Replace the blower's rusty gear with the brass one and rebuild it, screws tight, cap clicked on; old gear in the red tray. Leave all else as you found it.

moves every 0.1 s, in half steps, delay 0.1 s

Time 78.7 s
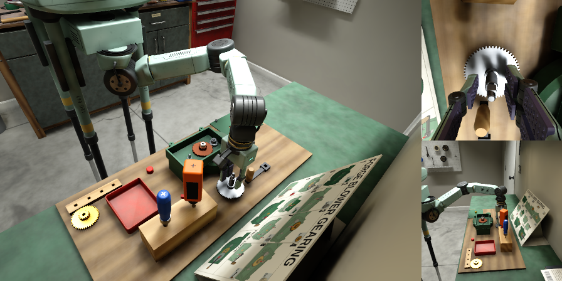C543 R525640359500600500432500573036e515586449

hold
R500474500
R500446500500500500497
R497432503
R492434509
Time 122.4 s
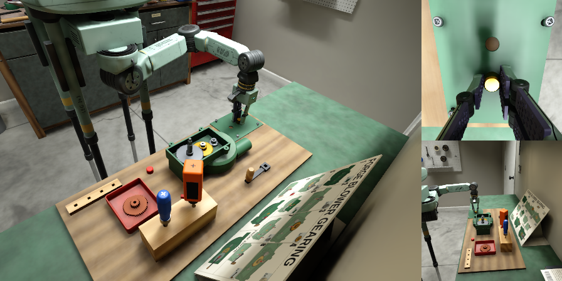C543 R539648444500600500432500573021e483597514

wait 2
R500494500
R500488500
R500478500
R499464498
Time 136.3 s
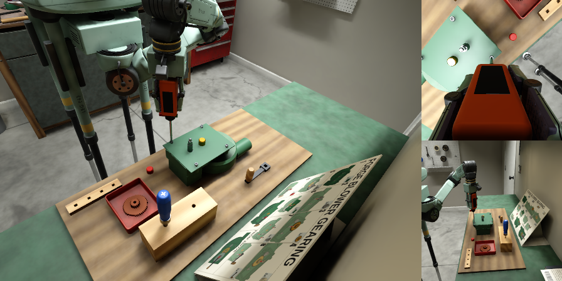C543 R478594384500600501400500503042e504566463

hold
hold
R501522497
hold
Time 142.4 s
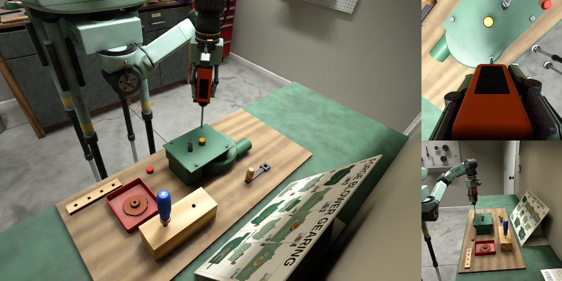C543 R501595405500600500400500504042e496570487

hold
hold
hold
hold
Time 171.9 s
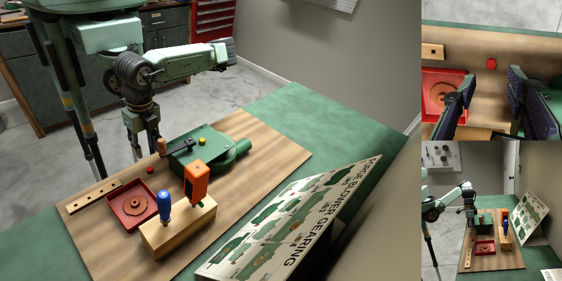C543 R461631374500600500571500571043e514585445

R500548500500504500500
R500528500
R500508500
hold
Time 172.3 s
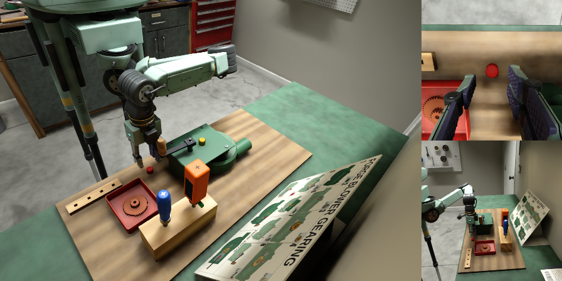C543 R461639373500600500573500568043e515588445

hold
R500516500
R500534500
R500540500
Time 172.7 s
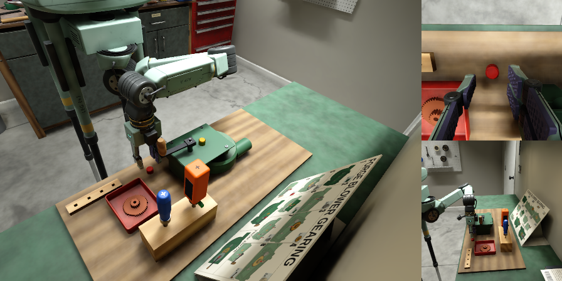C543 R461642373500600500573500568043e516590445

R500536500
R500530500
R500522500
R500512500
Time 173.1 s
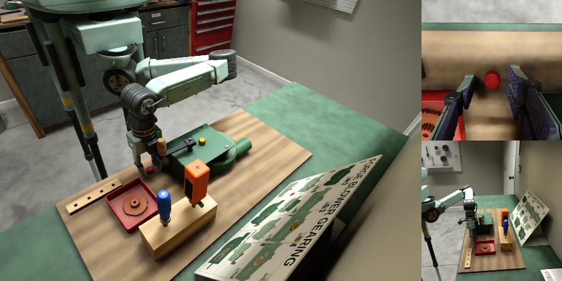C543 R461648373500600500573500568043e516592445

hold
hold
R500500500498500501460
R500500500500500500460
R500500500500500500460
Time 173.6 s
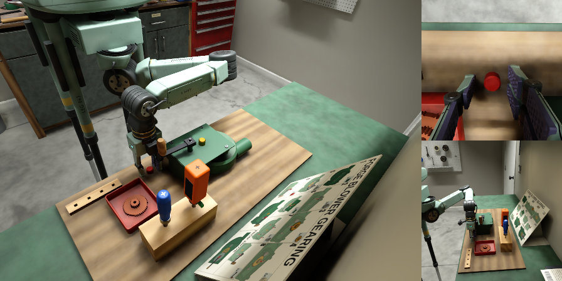C543 R461649373500600500573500568039e516593445

hold
hold
hold
hold
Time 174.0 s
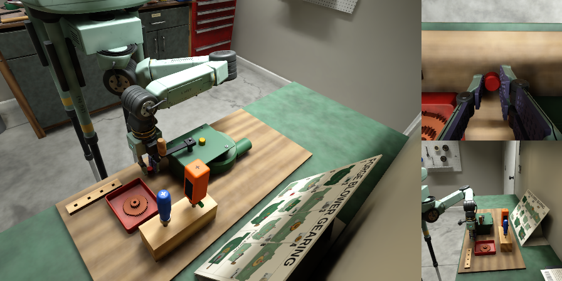C543 R461649373500600500573500568021e516593445

hold
hold
hold
R500472500
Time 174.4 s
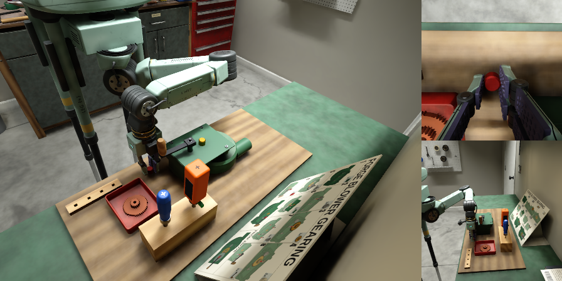C543 R461649373500600500573500568020e516593445

R500442500
R500416500
R501408502500498500500
R501422504500486500500
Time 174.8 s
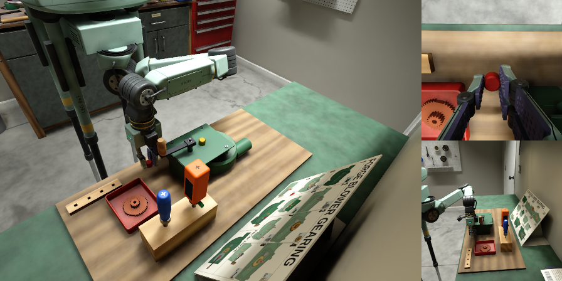C543 R461636373500600499573501568020e515586445

R504444505502472499500
R507460510502464499500
R510462514500462500500
R515466516500462500500
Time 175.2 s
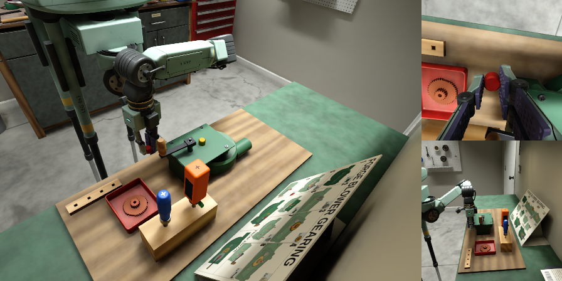C543 R462625375500600500558500581020e512579449

R521470514500462500500
R525474513501462502500
R531474513500460500500
R533476513500462500500e484476536
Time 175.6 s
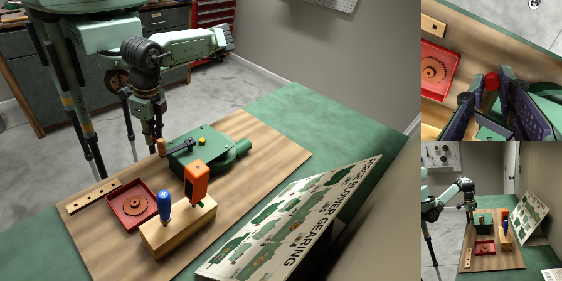C543 R467618378500600500533500594020e510574456

R534480508500462500500e483476534
R537482505500462500500
R539484505500462500500
R539486503502462499500
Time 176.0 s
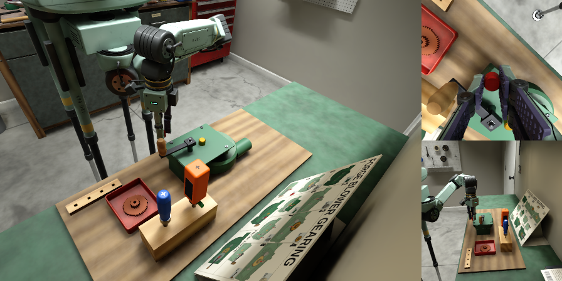C543 R474614380500600500506500600020e507570463

R538486501502462499500
R539488498499462498500
R541488498499462498500e497500509
R541490498499462498500e507514502
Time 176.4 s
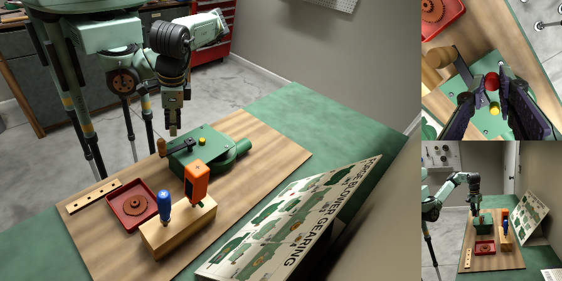C543 R481612380500600500481500598020e505568465

R541492496500462500500e504508501
R538492494500462500500
R536492493500466500500
R529494493499472498500
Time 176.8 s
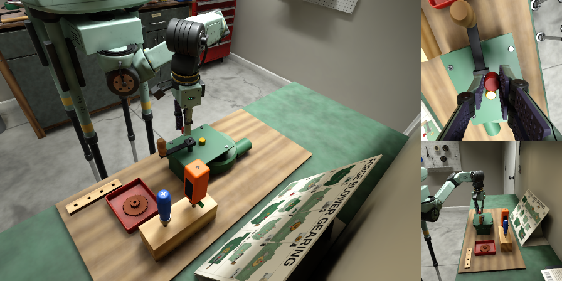C543 R491609379500600500452500588020e505568466

R522498495499482498500
R510500499499490498500
R504500499
hold
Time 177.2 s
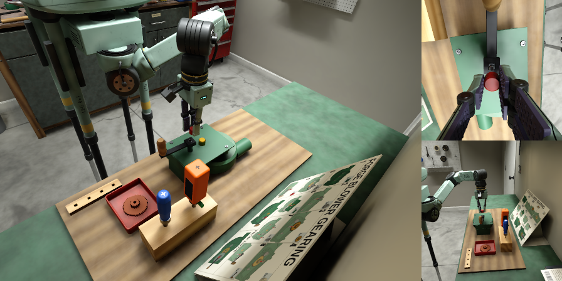C543 R495609378501600500442500581020e504567466

hold
R492508496
R489516493501500502500
R489522493e510514493
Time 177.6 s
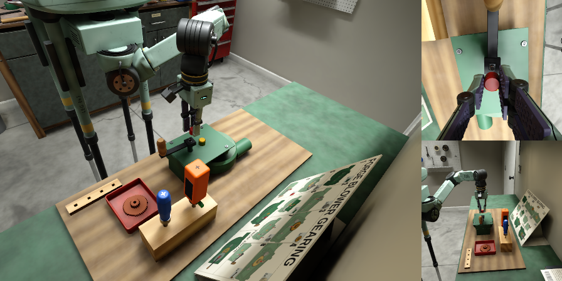C543 R494609378501600500442501581020e504567466

R494520495e515524493
R497520499e515530495
R500520500e514528498
R500520500e512524498
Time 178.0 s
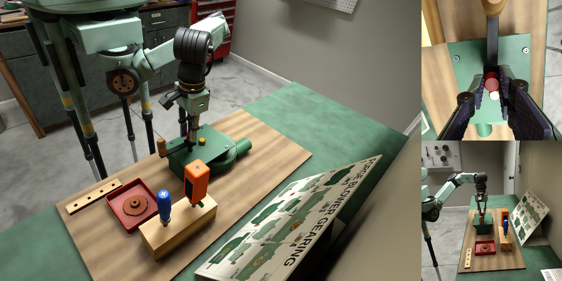C543 R493614377500600500442500581020e507571464

R499520498e506512500
Re503506501
hold
R500508500
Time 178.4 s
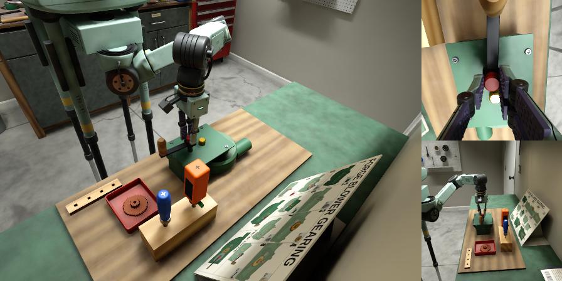C543 R493616377500600500442500581020e508573464

R500504500
R500498500
R498492501
hold
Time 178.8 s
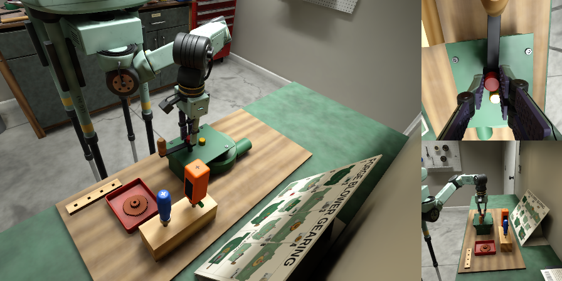C543 R493616377500600500442500581020e508573464

R498492501
hold
hold
R500494500500500500525
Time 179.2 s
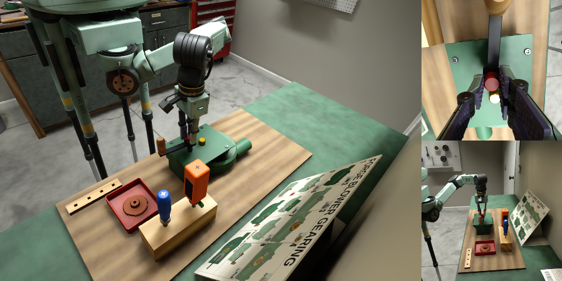C543 R493616377500600500442500581020e508573464

hold
hold
R500500500
hold
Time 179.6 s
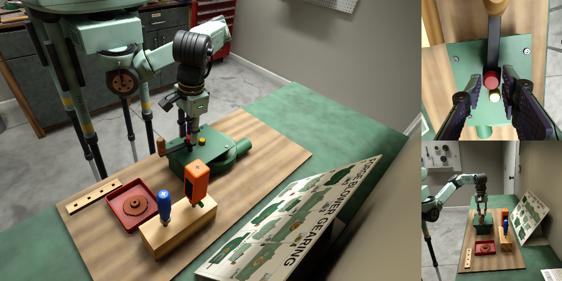C543 R493615377500600500442500581036e508573464

hold
R500496500500500500540
R500478500500498500540
R501454502500494500540
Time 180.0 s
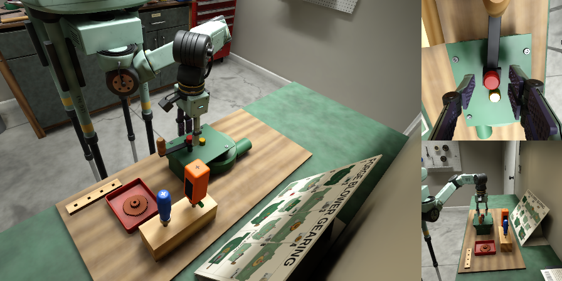C543 R493614377500600500442500581048e507572463

R501434502500488500540
R501426502500484500540
R501434502500486500533
R501454502500490500500
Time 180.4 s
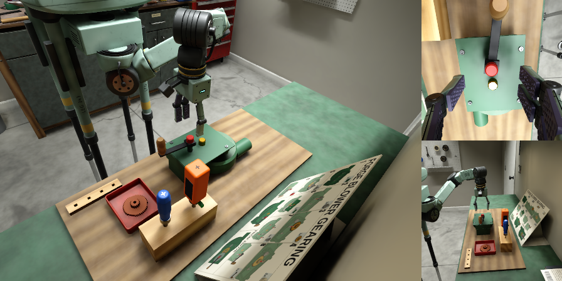C543 R493600377500600500435500576080e504565463

R501476502
hold
hold
hold
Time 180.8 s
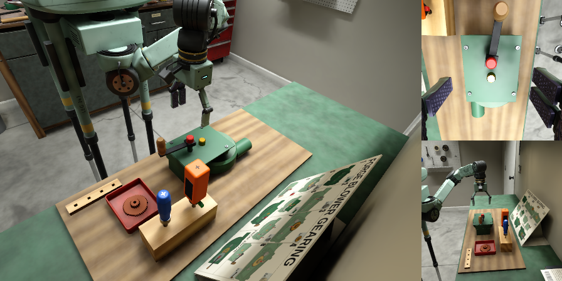C543 R493596377500600500432500574100e503564462

hold
hold
hold
hold
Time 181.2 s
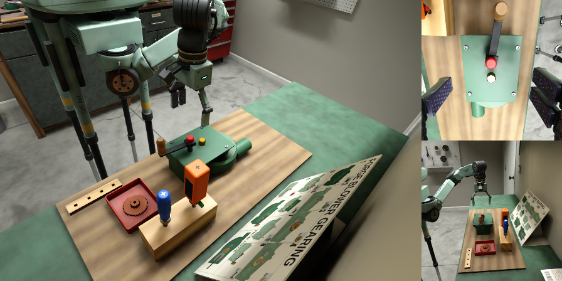C543 R493596377500600500432500574100e503564462

hold
hold
hold
hold
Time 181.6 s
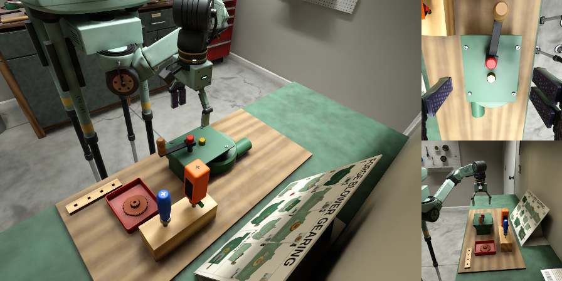C543 R493596377500600500432500574100e503564462

done
